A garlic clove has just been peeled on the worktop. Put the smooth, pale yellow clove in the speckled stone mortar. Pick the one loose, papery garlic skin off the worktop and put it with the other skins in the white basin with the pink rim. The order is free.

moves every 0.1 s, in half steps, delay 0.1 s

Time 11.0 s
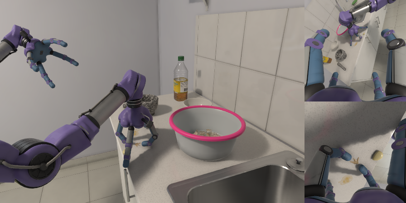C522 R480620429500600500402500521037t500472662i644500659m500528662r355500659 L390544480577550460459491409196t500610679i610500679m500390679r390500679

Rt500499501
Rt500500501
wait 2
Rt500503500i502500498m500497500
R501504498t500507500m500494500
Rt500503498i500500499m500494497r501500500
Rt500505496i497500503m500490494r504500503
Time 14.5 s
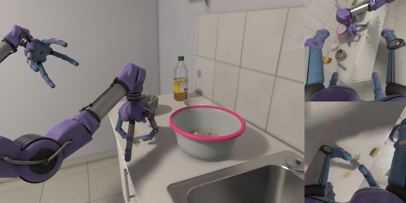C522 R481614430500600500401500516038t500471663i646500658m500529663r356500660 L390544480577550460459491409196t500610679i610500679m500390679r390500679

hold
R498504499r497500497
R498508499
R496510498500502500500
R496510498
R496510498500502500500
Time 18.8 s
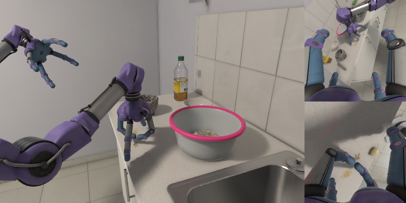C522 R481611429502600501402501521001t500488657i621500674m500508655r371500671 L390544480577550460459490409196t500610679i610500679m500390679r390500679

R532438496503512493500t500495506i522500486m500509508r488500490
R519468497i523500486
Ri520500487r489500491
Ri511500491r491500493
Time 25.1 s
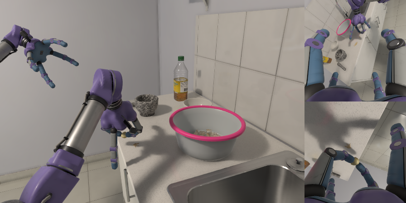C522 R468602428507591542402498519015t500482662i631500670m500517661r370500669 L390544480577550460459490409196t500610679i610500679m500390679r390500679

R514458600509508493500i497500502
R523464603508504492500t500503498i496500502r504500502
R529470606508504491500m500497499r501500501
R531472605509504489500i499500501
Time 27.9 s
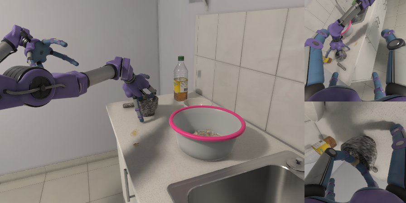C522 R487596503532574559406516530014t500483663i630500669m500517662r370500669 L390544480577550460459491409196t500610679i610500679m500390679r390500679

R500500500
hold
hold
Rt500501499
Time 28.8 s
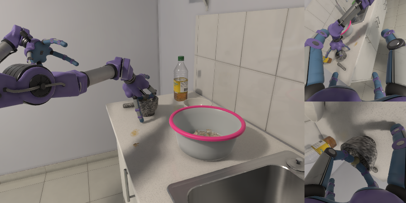C522 R487596503532574559406516530020t500480663i630500669m500519662r370500669 L390544480577550460459491409196t500610679i610500679m500390679r390500679

Ri510500493m500504501r488500492
Ri509500493r489500492
Ri508500494r493500495
Rr496500497
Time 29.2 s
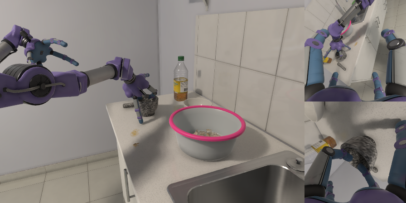C522 R487596503532574559406516530027t500476663i641500661m500523663r357500660 L390544480577550460459491409196t500610679i610500679m500390679r390500679

Rr498500498
Ri501500499
Rr499500499
R500492500t500495500m500505500
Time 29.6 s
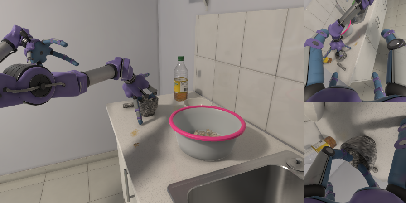C522 R487596503532574559406516530028t500476663i645500658m500524663r358500661 L390544480577550460459491409196t500610679i610500679m500390679r390500679

R500474500r495500496
R500458500
R500452500501504503500r499500498
R499458497502510505500
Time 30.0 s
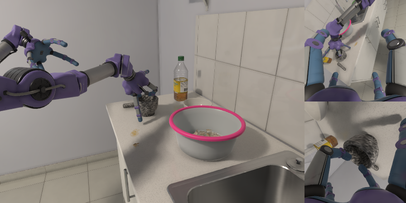C522 R487589503532574559406516531037t500471663i646500658m500528663r354500657 L390544480577550460459490409196t500610679i610500679m500390679r390500679

R498472495504520510500
R496488490504528517500r499500500
R493500480503532519500r500500501
R492506473500532520500r500500501
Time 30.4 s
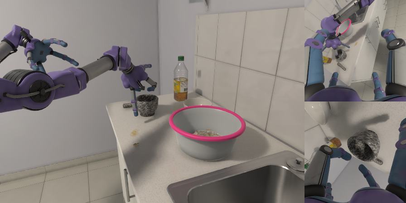C522 R487584501534576555411506546037t500471663i646500658m500528663r353500657 L390544480577550460459490409196t500610679i610500679m500390679r390500679

R491514466498532521500
R489516460498532521500
R487520455496532520500r499500499
R488524451496532520500
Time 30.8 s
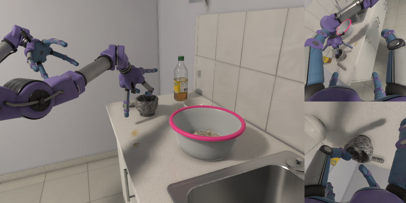C522 R484587493535581547425494566037t500471663i646500658m500528663r355500659 L390544480577550460459490409196t500610679i610500679m500390679r390500679

R488524451495532522500
R489524450495532522500
R489522450496532520500
R487524449496532520500
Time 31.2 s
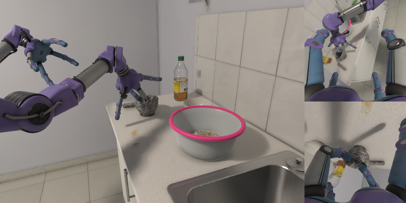C522 R482592482532587537445486582037t500471663i646500658m500528663r356500659 L390544480577550460459490409196t500610679i610500679m500390679r390500679

R486524451496532520500
R486526451496532520500
R486528451498532521500
R486526451498534521500
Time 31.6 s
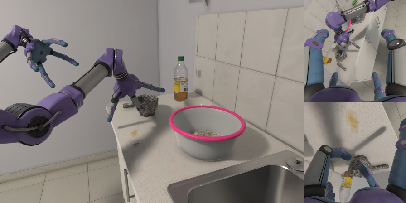C522 R479598471527592528468481593037t500471663i646500658m500528663r356500659 L390544480577550460459490409196t500610679i610500679m500390679r390500679

R484526450496534520500
R484526450496532520500
R487528449498532521500
R490526448498534521500
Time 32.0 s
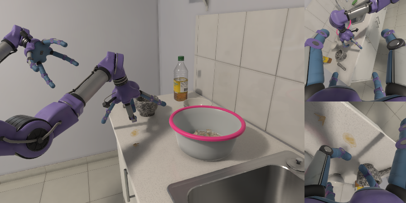C522 R475603460520596521495480598037t500471663i646500658m500528663r356500659 L390544480577550460459490409196t500610679i610500679m500390679r390500679

R490524446496534520500
R495520446495534517500
R500516444495534517500
R506512440493534517500
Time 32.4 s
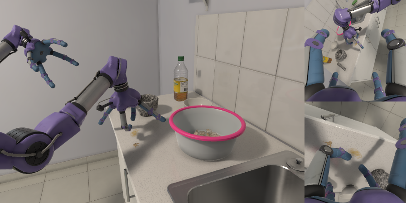C522 R473608448512598515523482596038t500471663i646500658m500528663r356500659 L390544480577550460459490409196t500610679i610500679m500390679r390500679

R514508436494536515500
R520506437493536512500
R523504440491536511500
R525506447491536511500
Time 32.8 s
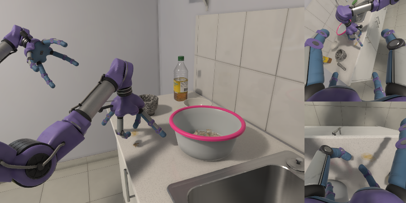C522 R476610435506599509549489587038t500471663i646500658m500528663r356500659 L390544480577550460459491409196t500610679i610500679m500390679r390500679

R522512457490534509500
R518518468491532507500
R509520484493524506500
R505518493496516505500
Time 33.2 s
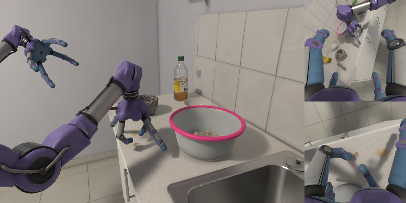C522 R480612426502600502569498572038t500471663i646500658m500528663r356500659 L390544480577550460459491409196t500610679i610500679m500390679r390500679

hold
hold
hold
hold
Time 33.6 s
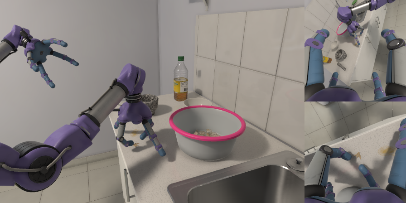C522 R481614426500600500572500569038t500471663i646500658m500528663r356500659 L390544480577550460459491409196t500610679i610500679m500390679r390500679

R499502502
R498506504
R499508506
R499510506
R499510506
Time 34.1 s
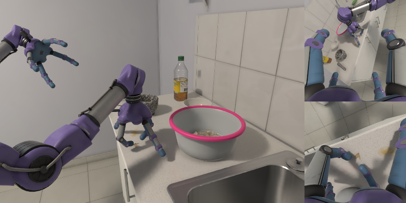C522 R481615427500600500572500569038t500471663i646500658m500528663r356500659 L390544480577550460459491409196t500610679i610500679m500390679r390500679

R498510506
R499508508
R499510506
R500510504
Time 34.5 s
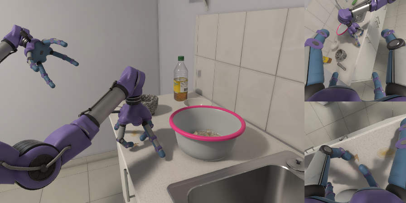C522 R480617428500600500572500569038t500471663i646500658m500528663r356500659 L390544480577550460459491409196t500610679i610500679m500390679r390500679

R499510502
R500510500
R500512500
R500512500
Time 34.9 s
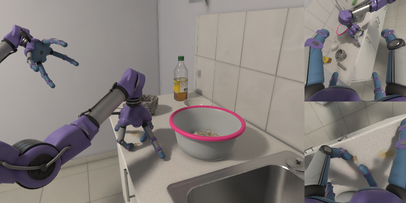C522 R480620428500600500572500569038t500471663i646500658m500528663r356500659 L390544480577550460459491409196t500610679i610500679m500390679r390500679

R500510500
R501510498
R500500500
hold
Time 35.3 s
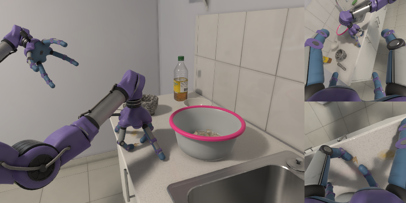C522 R480620429500600500572500569037t500472662i646500658m500528662r356500659 L390544480577550460459491409196t500610679i610500679m500390679r390500679

Rm499501501
Rm500501500
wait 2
Rt500500501m500499500
R501502498t500511500m500488500
R501504498
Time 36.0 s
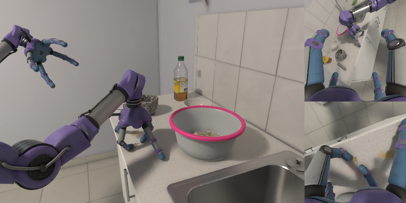C522 R480620429500600500572500569032t500474663i646500658m500526663r356500659 L390544480577550460459491409196t500610679i610500679m500390679r390500679

R500506500t500501499m500498499
R500506500t500504497i495500504m500494496r501500501
Rt500507495i492500506m500490493r505500504
R498504499i492500506m500489494r509500507
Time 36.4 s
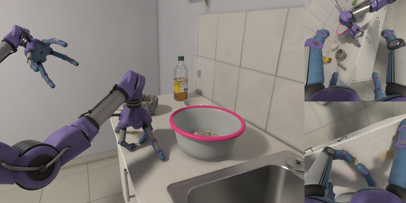C522 R480621429500600500572500569020t500480661i642500661m500520661r357500661 L390544480577550460459491409196t500610679i610500679m500390679r390500679

R500506500i492500506r509500507
Ri492500506r508500506
Rr508500506
R498508499i492500506
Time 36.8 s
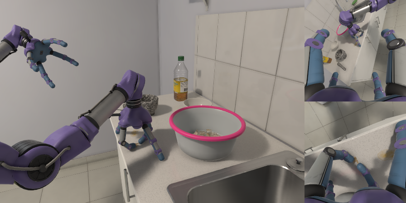C522 R480620429500600500572499569020t500481662i638500663m501520662r361500664 L390544480577550460459491409196t500610679i610500679m500390679r390500679

hold
hold
R500506500
R499498497497502501500
R499488497
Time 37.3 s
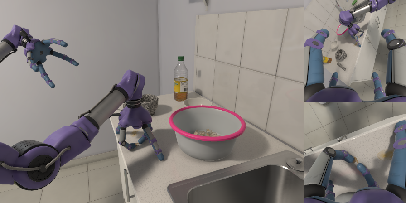C522 R480620429500600500572500569019t500481662i637500664m501519662r362500664 L390544480577550460459491409196t500610679i610500679m500390679r390500679

R501480498i492500505m498490493r508500506
R500474500i492500505r508500505
R498464499499496493500i492500505
R496454498496494485500i492500505r502500501
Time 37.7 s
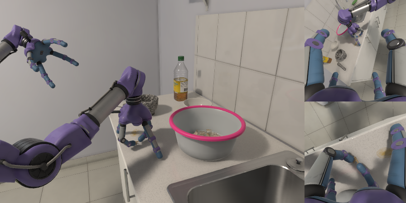C522 R480616428501600499573500569016t500482661i628500671m500518661r372500672 L390544480577550460459490409196t500610679i610500679m500390679r390500679

R496442498492490477500t500503499i491500505m501495498r504500502
R499432497492488473500t500502500m501498500r504500502
R502438494492488477500t500496504i524500484m501506506r481500486
R504468495496492490500t500496505i527500482m500508507r478500484
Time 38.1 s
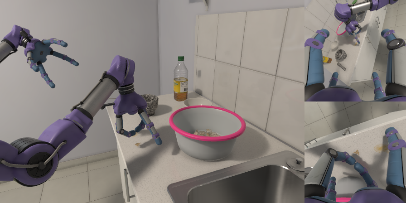C522 R480603427518598496566491574002t500488658i620500676m500509656r376500674 L390544480577550460459490409196t500610679i610500679m500390679r390500679

R503492499
Rm500503503
hold
Rt500497500m500503501
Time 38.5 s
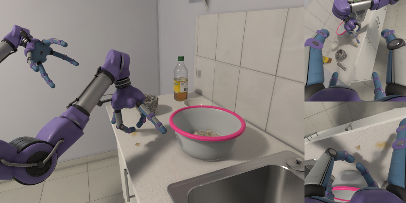C522 R481600427520598496564490576014t500484663i645500659m500517663r354500658 L390544480577550460459491409196t500610679i610500679m500390679r390500679

R497510501504500506500t500490500m500510500
R493522501507500514500m500509500
R500540504508496521500
R511554509509492525500
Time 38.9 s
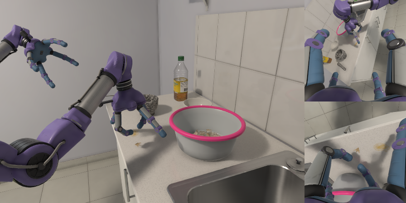C522 R480605428511599499564493576032t500474663i645500659m500525663r354500658 L390544480577550460459491409196t500610679i610500679m500390679r390500679

R518560508504488521500
R516558504499486513500
R507540503498490506500
hold
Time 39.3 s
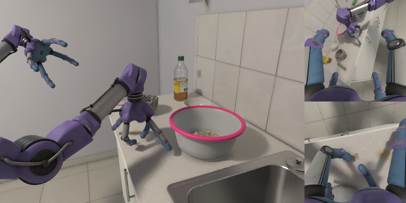C522 R482616429500600500558500581033t500474663i645500659m500526663r354500658 L390544480577550460459491409196t500610679i610500679m500390679r390500679

hold
R500500500
R500504500
R501508498
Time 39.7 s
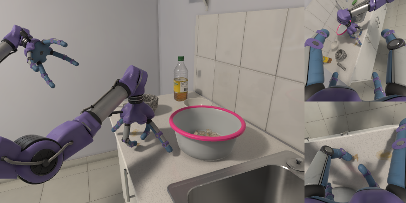C522 R483617429500600500558500582033t500474663i645500659m500526663r354500658 L390544480577550460459490409196t500610679i610500679m500390679r390500679

R500510500502498501500
R502512501
R502510501
R500510500
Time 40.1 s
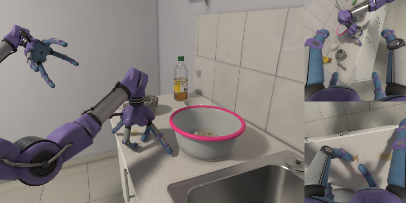C522 R483619429500600501557500582033t500474663i645500659m500526663r354500658 L390544480577550460459491409196t500610679i610500679m500390679r390500679

R500510500
R500512500
hold
R500500500
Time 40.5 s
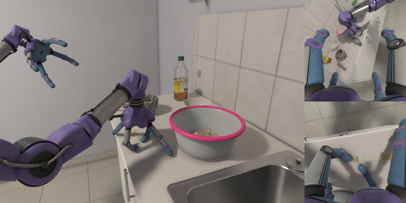C522 R483620429500600501557500582032t500474663i645500659m500526663r354500658 L390544480577550460459490409196t500610679i610500679m500390679r390500679

hold
Rm500501501
Rt500500501
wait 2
Rt500505500m500495500
hold
R498502499t500505500m500495500
Rt500505500m500495500
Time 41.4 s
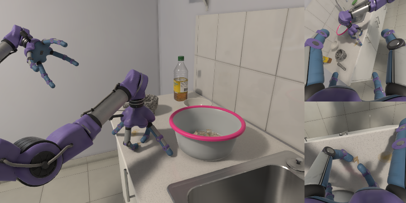C522 R483620429500600501557500582023t500479663i645500659m500521663r354500658 L390544480577550460459490409196t500610679i610500679m500390679r390500679

R500504500t500501500m500499500
Rt500501499i499500501m500497498r504500503
R500504500i497500503r507500506
Rt500502499i495500504m500497498r508500506
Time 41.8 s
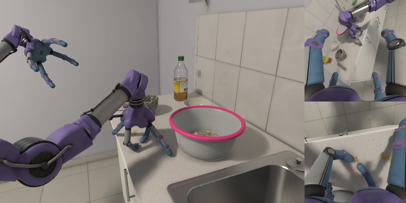C522 R483620429500600501557499582021t500480663i644500660m500520663r358500661 L390544480577550460459491409196t500610679i610500679m500390679r390500679

Ri495500504r507500506
Ri496500503r507500505
Ri495500503r507500505
R500500500500500500500i495500503r505500504
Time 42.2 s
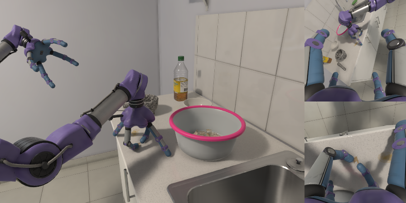C522 R483620429500600500557499582020t500480663i638500664m501520663r362500664 L390544480577550460459491409196t500610679i610500679m500390679r390500679

R499492502i495500504r506500504
R499484502500502500500i495500504m499497499
R500478500r503500502
R498474499r501500501
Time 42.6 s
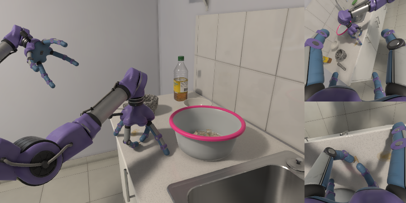C522 R482617429501600500558499582016t500482662i633500668m500518661r368500668 L390544480577550460459490409196t500610679i610500679m500390679r390500679

R494468498501504494500t500501500
R489462495502508486500m500499500
R488464493502506486500t500500501i513500490m500500501r487500490
Rt500501500i508500494m500499500r491500493
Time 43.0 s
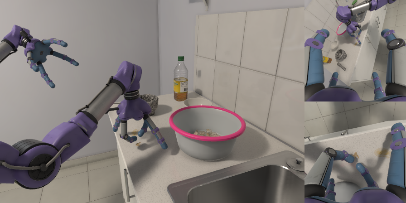C522 R481610428508600502560493579015t500482662i635500667m500517662r366500667 L390544480577550460459490409196t500610679i610500679m500390679r390500679

Rt500500501i511500491m500500501r489500491
R500502500t500501499i502500498m500498499r499500499
Rt500501500i504500496m501500500r496500496
Rt500496500m500505501r497500497
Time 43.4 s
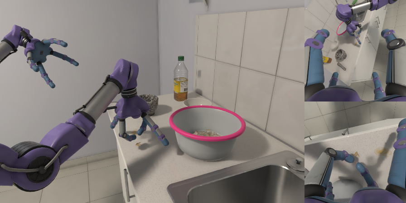C522 R481609428509600501561493579013t500483662i643500660m500516662r357500660 L390544480577550460459491409196t500610679i610500679m500390679r390500679

R502502501500506500500t500491501m500510501
R502506501501512503500
R502510501501520503500
R502512501500526504500
